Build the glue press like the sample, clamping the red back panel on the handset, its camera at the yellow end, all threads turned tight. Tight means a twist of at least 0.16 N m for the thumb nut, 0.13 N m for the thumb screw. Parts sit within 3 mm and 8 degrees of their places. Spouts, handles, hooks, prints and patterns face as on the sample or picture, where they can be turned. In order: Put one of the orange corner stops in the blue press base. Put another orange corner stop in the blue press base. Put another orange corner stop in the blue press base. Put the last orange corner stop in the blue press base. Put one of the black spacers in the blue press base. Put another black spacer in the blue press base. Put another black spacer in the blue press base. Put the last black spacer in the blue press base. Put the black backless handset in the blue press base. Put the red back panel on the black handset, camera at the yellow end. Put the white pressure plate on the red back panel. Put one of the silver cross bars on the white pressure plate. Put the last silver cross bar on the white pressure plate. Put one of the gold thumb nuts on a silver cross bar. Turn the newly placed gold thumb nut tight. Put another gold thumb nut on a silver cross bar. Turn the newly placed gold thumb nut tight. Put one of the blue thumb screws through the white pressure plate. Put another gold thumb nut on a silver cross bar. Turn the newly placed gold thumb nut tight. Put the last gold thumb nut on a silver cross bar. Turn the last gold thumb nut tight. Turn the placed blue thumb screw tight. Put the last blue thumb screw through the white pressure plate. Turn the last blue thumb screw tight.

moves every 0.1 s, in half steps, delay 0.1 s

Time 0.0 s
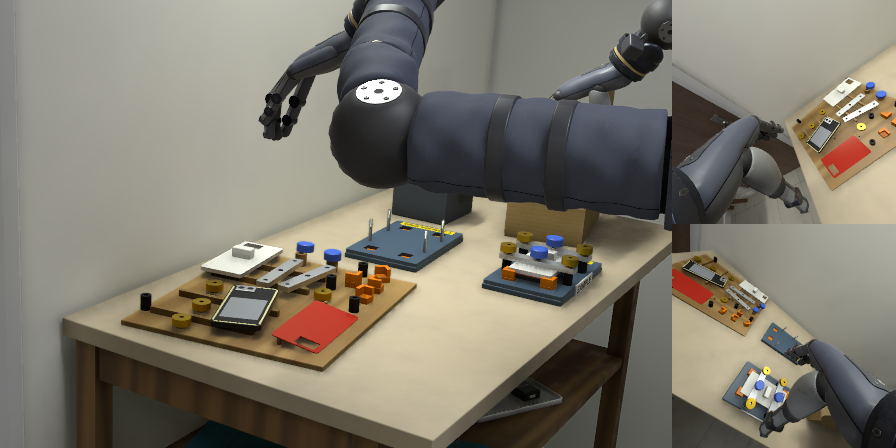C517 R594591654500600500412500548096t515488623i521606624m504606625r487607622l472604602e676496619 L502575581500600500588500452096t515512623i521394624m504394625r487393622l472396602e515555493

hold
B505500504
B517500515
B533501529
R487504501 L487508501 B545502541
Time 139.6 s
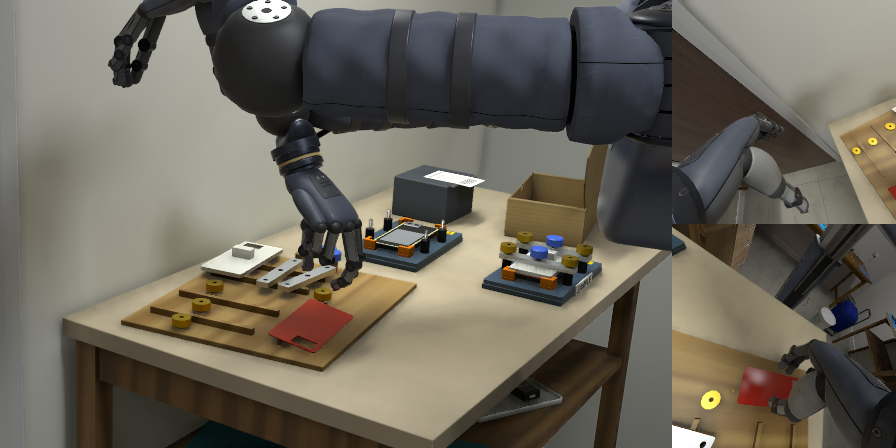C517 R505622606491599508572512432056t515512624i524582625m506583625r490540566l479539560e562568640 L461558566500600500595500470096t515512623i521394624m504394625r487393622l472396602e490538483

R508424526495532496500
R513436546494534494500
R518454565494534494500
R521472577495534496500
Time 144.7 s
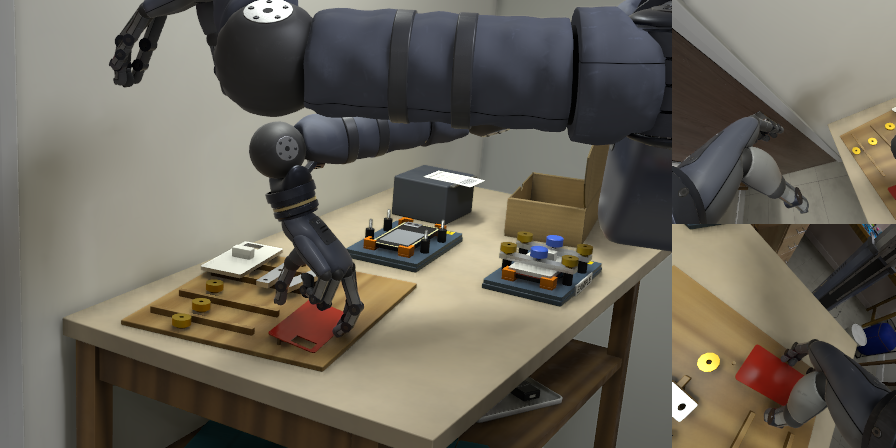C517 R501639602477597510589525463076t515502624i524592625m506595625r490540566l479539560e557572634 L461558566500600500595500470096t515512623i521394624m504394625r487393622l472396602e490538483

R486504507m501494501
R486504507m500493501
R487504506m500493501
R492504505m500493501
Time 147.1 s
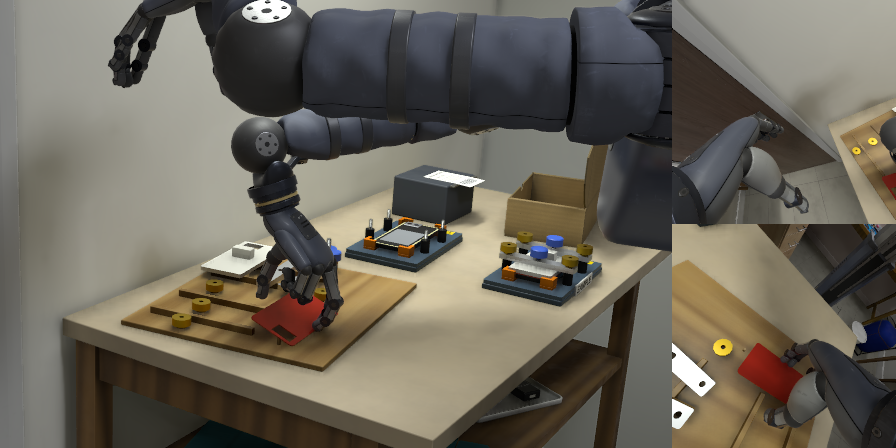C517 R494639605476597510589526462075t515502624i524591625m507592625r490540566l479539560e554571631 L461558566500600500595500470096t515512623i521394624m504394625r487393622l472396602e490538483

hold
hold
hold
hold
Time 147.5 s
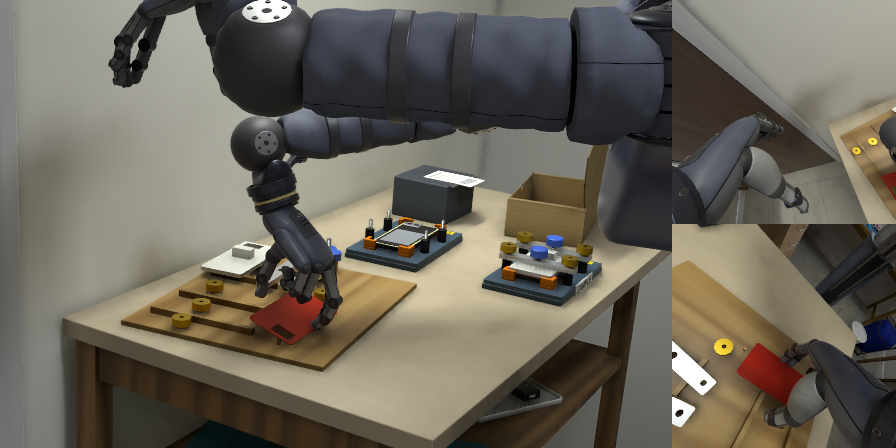C517 R494639605476597510589526462075t515502624i524591625m507592625r490540566l479539560e554571631 L461558566500600500595500470096t515512623i521394624m504394625r487393622l472396602e490538483

R501502502
hold
hold
hold
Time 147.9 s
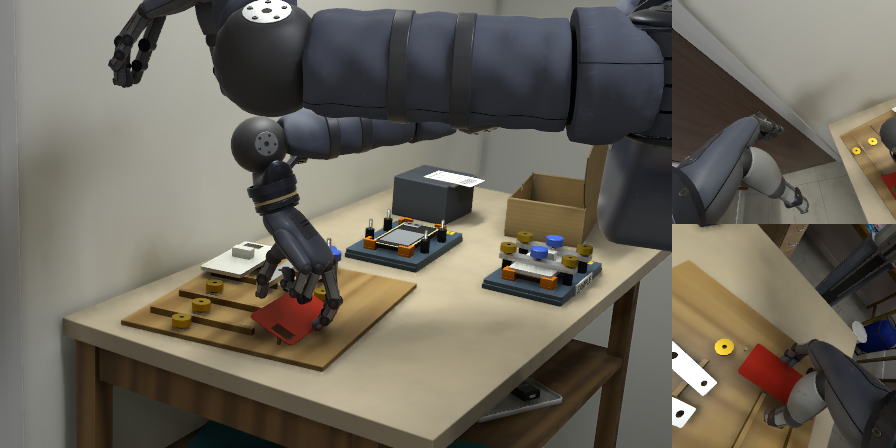C517 R495639605476597510589526462075t515502624i524591625m507592625r490540566l479539560e554571631 L461558566500600500595500470096t515512623i521394624m504394625r487393622l472396602e490538483

R501500497499500498500t500497500i500503500m500502500
R501502497497500495500
R499504498496500491500i500502500
R499504498494500487500
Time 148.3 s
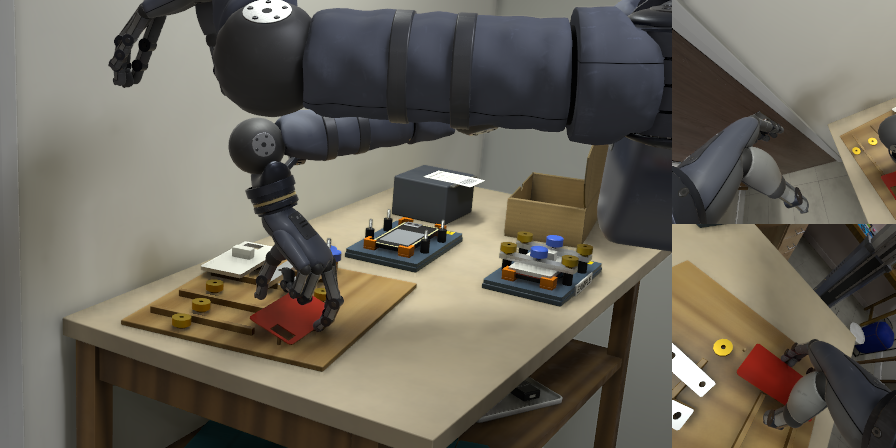C517 R495639605480598509590522462079t515499624i524594626m507594625r490540566l479539560e552571630 L461558566500600500595500470096t515512623i521394624m504394625r487393622l472396602e490538483

R499506496492500484500
R499508498492500481500
R499508498492500481500
R497508499495500484500
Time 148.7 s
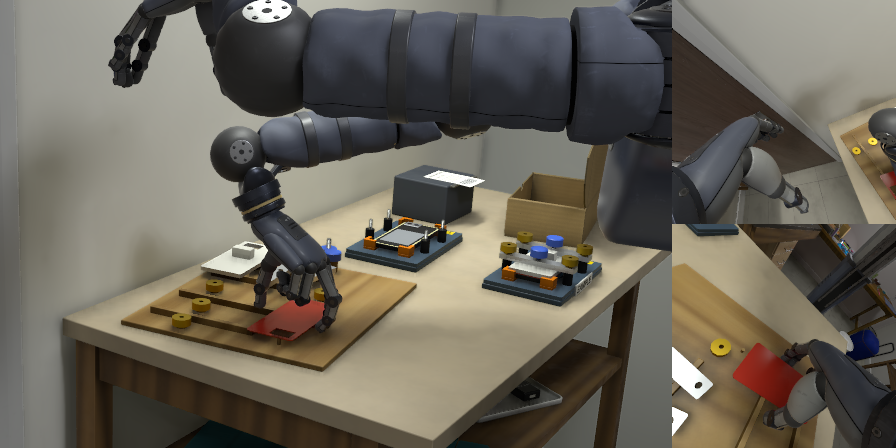C517 R495641604493600502592507461080t515499624i524594626m507594625r490540566l479539560e547571623 L461558566500600500595500470096t515512623i521394624m504394625r487393622l472396602e490538483

R499504498496500491500
R500502500
hold
hold
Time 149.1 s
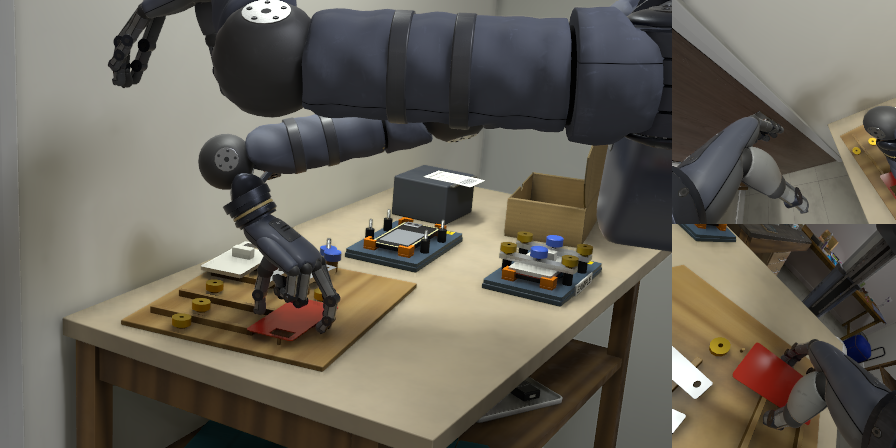C517 R495642604498600501592502461080t515499624i524594626m507594625r490540566l479539560e545571620 L461558566500600500595500470096t515512623i521394624m504394625r487393622l472396602e490538483

hold
hold
R502500499499502496500
R504500499498504494500
R504500499498504494500
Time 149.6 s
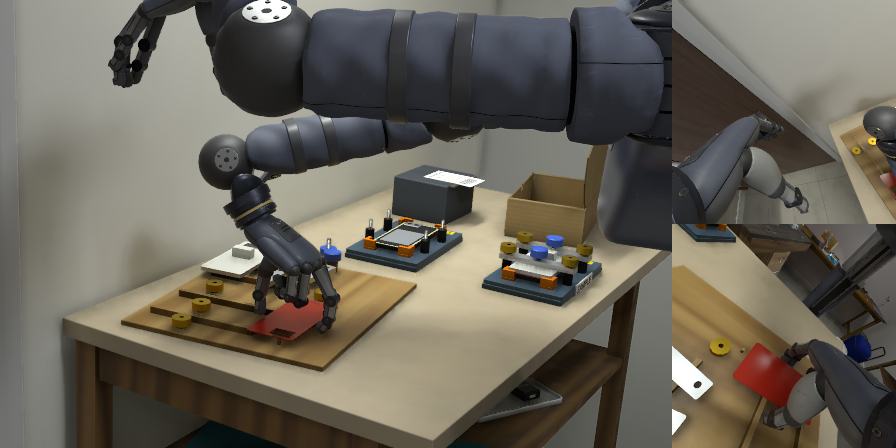C517 R495642604500600500592501460080t515499624i524594626m507594625r490540566l479539560e544571619 L461558566500600500595500470096t515512623i521394624m504394625r487393622l472396602e490538483

R503500501498504494500
hold
hold
Rt500506500i500496500m500496500
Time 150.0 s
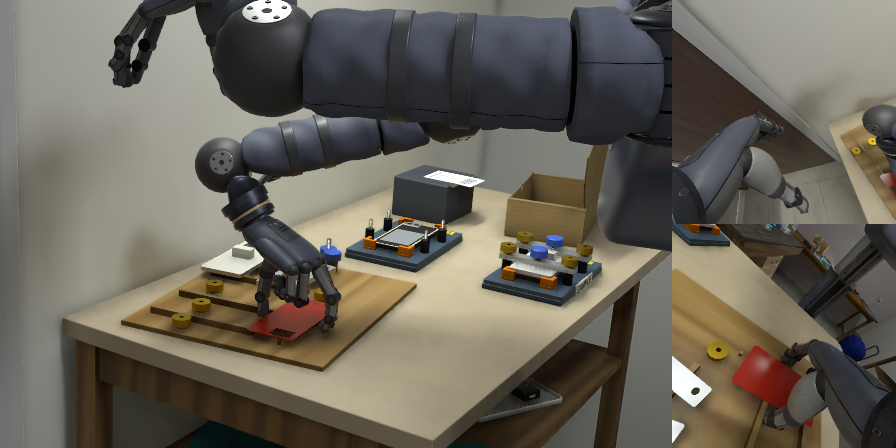C517 R496642604503600499591497458080t515499624i524594626m507594625r490540566l479539560e543571618 L461559566500600500595500470096t515512623i521394624m504394625r487393622l472396602e490538483

Rt500507500m500495500
Rt500507500i500496500m500495500
Rt500506500i500496500m500495500
Rt500506500i500496500m500495500
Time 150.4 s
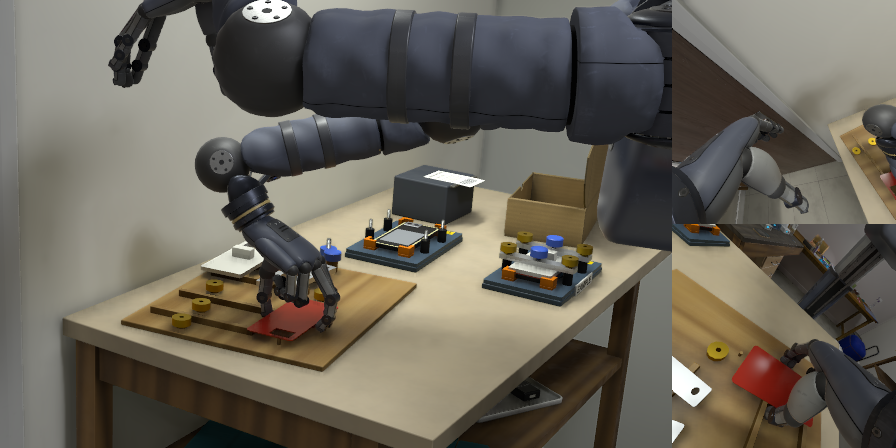C517 R496642604503600499591497458068t515506624i524590626m506589625r490540566l479539560e543571618 L461558566500600500595500470096t515512623i521394624m504394625r487393622l472396602e490538483

Rt500501500i500495500m500500499
Rt500502501i500499500m500499500
Rt500506500m500498500r500501498l500500498
Rr500500497
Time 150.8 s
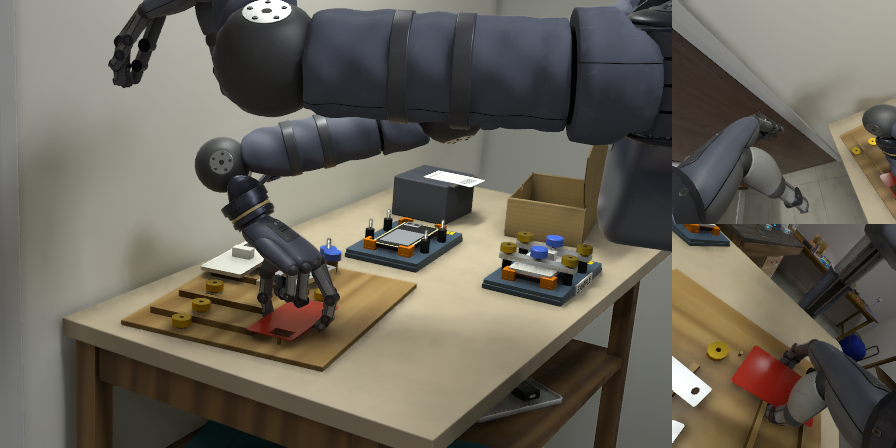C517 R496642604503600499591497458066t515507624i524588625m506588625r490540566l479539560e543571618 L461558566500600500595500470096t515512623i521394624m504394625r487393622l472396602e490538483

Rl501500497
Rt500504500i499498500r500500497
Rl500501498
hold
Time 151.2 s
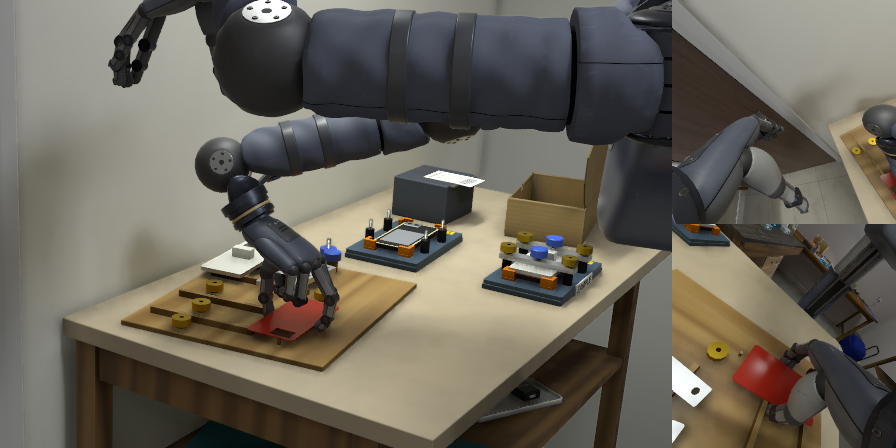C517 R496642604503600499591497458065t515508624i523588625m506588626r491540562l479539556e543571618 L461558566500600500595500470096t515512623i521394624m504394625r487393622l472396602e490538483

R502496499500502500500i500498500r499501499l500501499
R501476502500510500500
R503458508500518500500e516482535
R508454516500528500500
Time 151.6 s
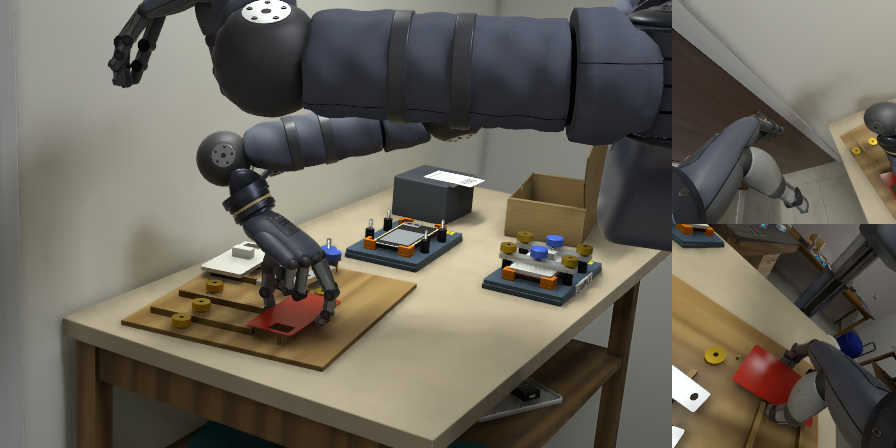C517 R496637605502600499587498452065t515508624i523588625m506588626r490541561l479540555e545570622 L460559566500600500595500470096t515512623i521394624m504394625r487393622l472396602e490538483

R513462523500536500500
R514470529498538501500
R516476535498538501500
R518482538499538498500
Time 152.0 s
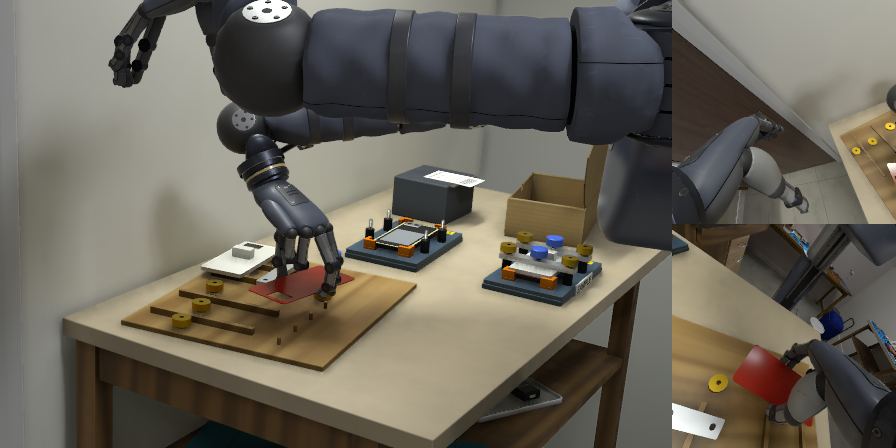C517 R499630611502600498571498430065t515508624i523588625m506588626r490541561l479540555e553569632 L461559566500600500595500470096t515512623i521394624m504394625r487393622l472396602e490538483

R519486540499538498500
R519490540500538500500
R518492543500538500500
R520494542500538500500
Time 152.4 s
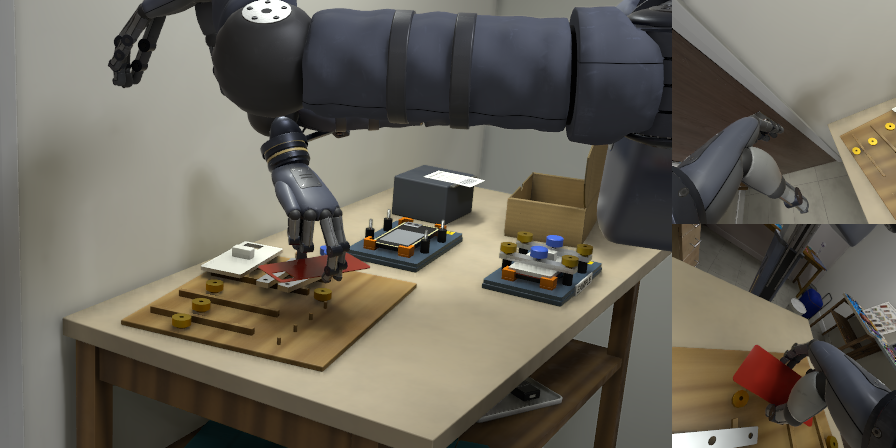C517 R503628620502600498548497412065t515508624i523588625m506588626r490541561l479540555e563569641 L461558566500600500595500470096t515512623i521394624m504394625r487393622l472396602e490538483

R519496540500538500500e551492534
R519498540500538500500
R518498543500538500500
R518500543498538501500
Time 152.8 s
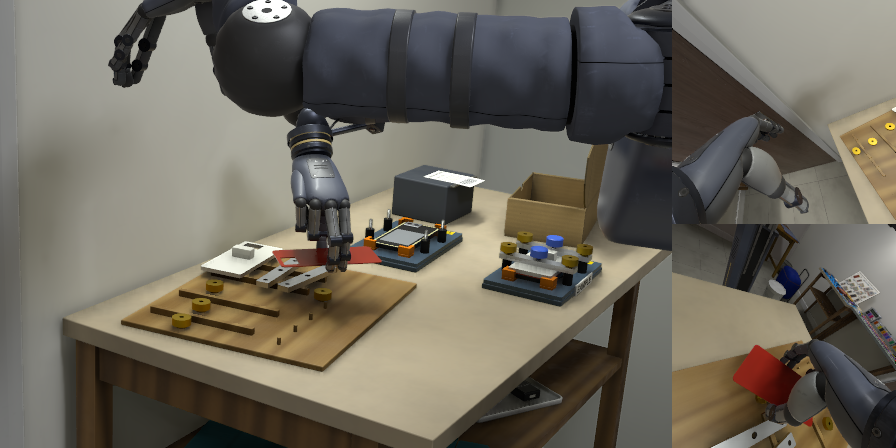C517 R507627629501600498520497402065t515508624i523588625m506588626r490541561l479540555e574567647 L461558566500600500595500470096t515512623i521394624m504394625r487393622l472396602e490538483

R520500542498538501500
R520500542500538500500
R519500540500536500500
R519500540500536500500
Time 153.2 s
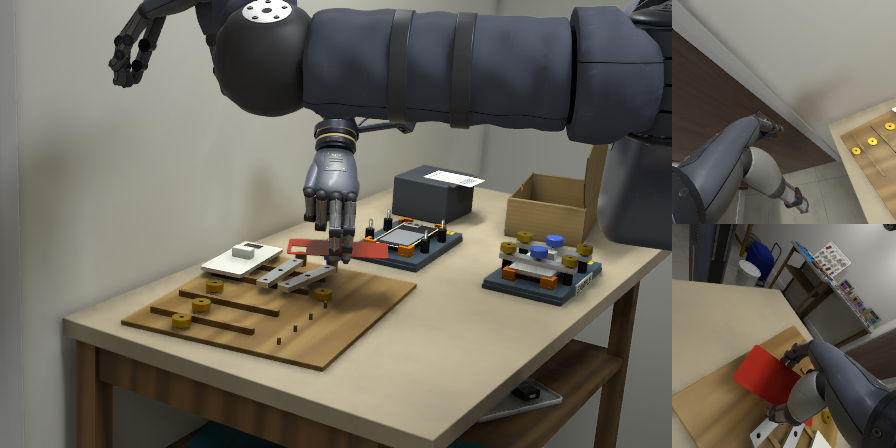C517 R511627638500600497492497400065t515508624i523588625m506588626r490541561l479540555e585566652 L461558566500600500595500470096t515512623i521394624m504394625r487393622l472396602e490538483

R520498542500538500500
R520500542501538502500
R520500542501538502500
R520500542500538500500
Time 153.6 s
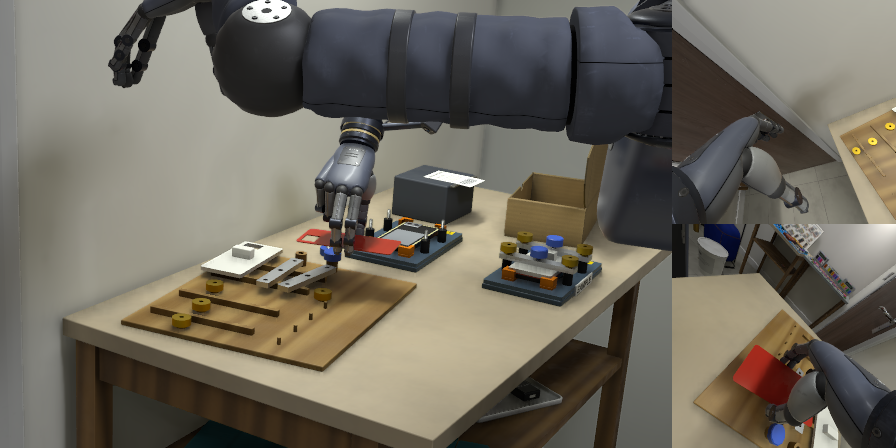C517 R515627647499600497464497407065t515508624i523588625m506588626r490541561l479540555e596564655 L461558566500600500595500470096t515512623i521394624m504394625r487393622l472396602e490538483

R519500540500538500500e542478513
R519500540500538500500
R520498542500538500500
R520498542500538500500
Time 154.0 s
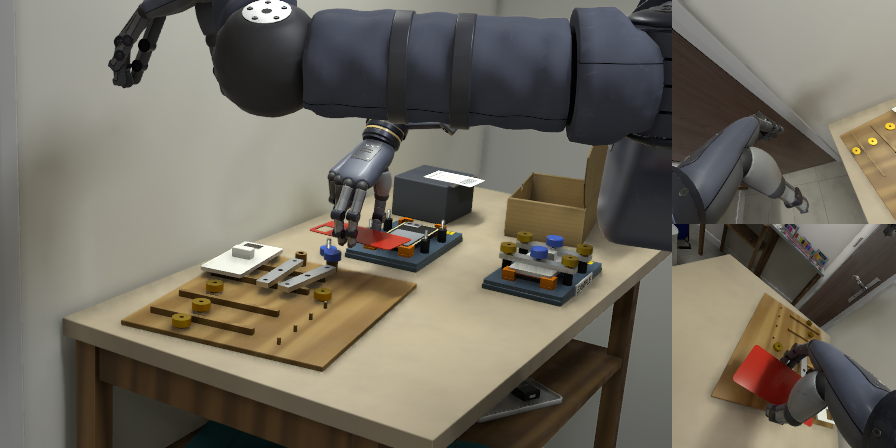C517 R520627657499600497439497421065t515508624i523588625m506588626r490541561l479540555e605560657 L461559566500600500595500470096t515512623i521394624m504394625r487393622l472396602e490538483

R520500542500538500500
R519500540500538500500
R517500541501538502500
R518500543501536502500
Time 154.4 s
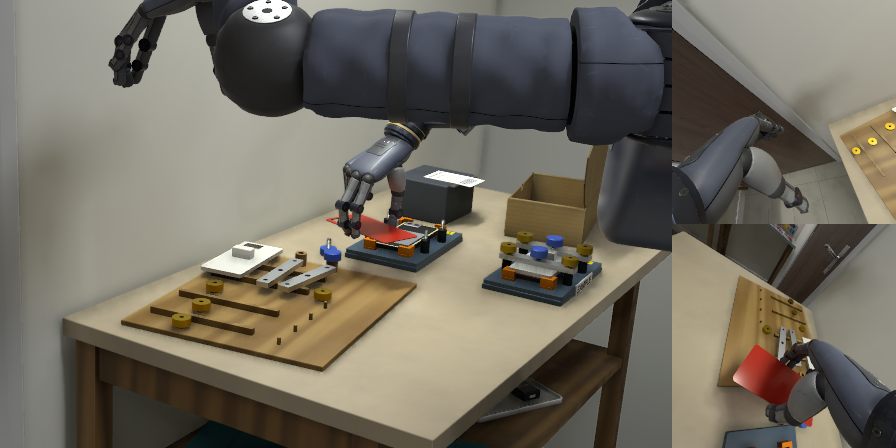C517 R524627666498600498418497442065t515508624i523588625m506588626r490541561l479540555e613555658 L461558566500600500595500470096t515512623i521394624m504394625r487393622l472396602e490538483

R520500542500536500500
R519500540500538500500
R519500540500538500500
R519500540500538500500
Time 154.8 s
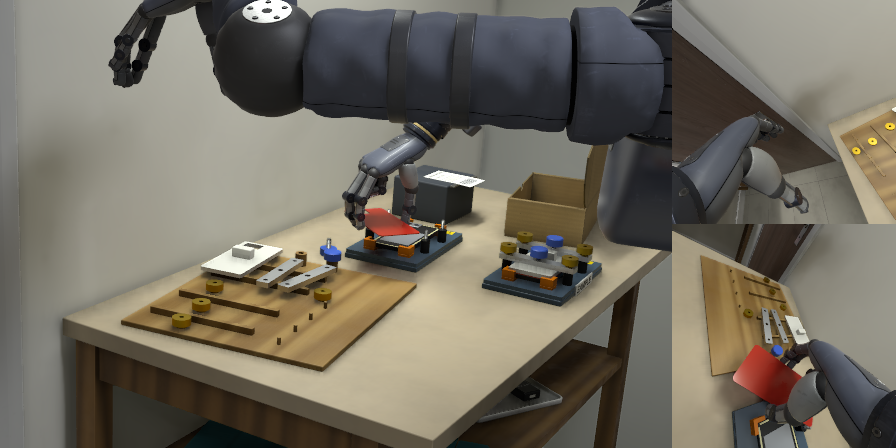C517 R528627675497600499406497467065t515508624i523588625m506588626r490541561l479540555e619550659 L461558566500600500595500470096t515512623i521394624m504394625r487393622l472396602e490538483

R520500542502538499500
R520500542502538499500
R519502540500538500500
R519504540501538502500
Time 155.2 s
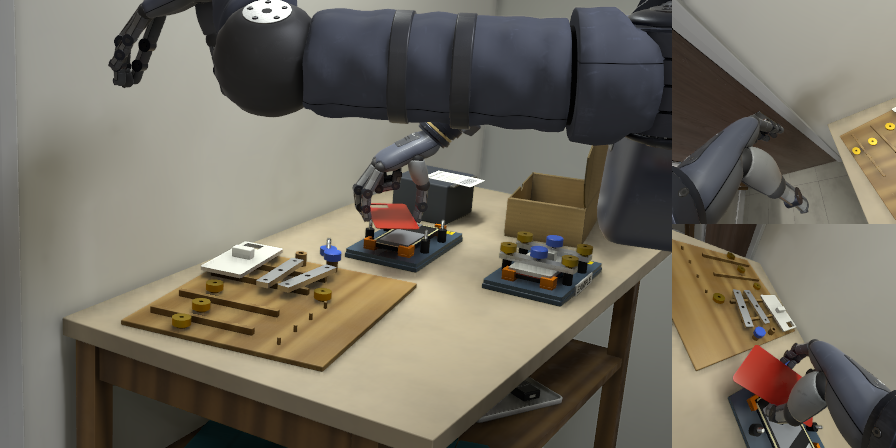C517 R532628684497600500400497496065t515508624i523588625m506588626r490541561l479540555e622546659 L461558566500600500595500470096t515512623i521394624m504394625r487393622l472396602e490538483

R519506540500538500500
R519508540500538500500
R519510540500538500500
R518514538502538499500
